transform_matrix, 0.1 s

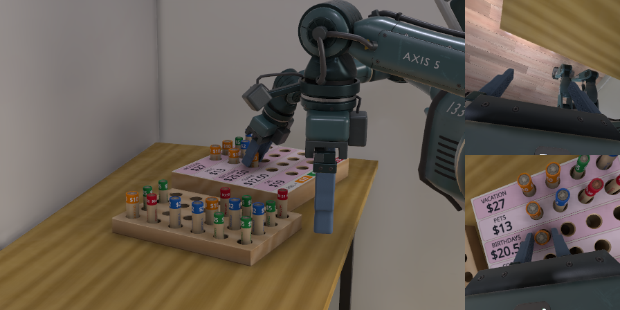R 496 -407 66, 41 -25 -88, -51 -86 0, 36. L 328 432 264, 0 0 -100, 0 -100 0, 110. Base. Camera 328 1312 583, 12 -95 -28, -99 -13 0
right matrix: 0.753 -0.510 0.415 0.496 -0.446 -0.860 -0.249 -0.407 0.484 0.003 -0.875 0.066; gripper: 0.036
left matrix: 1.000 -0.001 0.000 0.328 -0.001 -1.000 -0.001 0.432 0.000 0.001 -1.000 0.264; gripper: 0.110
base: 0.000 0.000 0.000

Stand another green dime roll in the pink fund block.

right matrix: 0.754 -0.510 0.413 0.496 -0.445 -0.860 -0.249 -0.407 0.482 0.004 -0.876 0.067
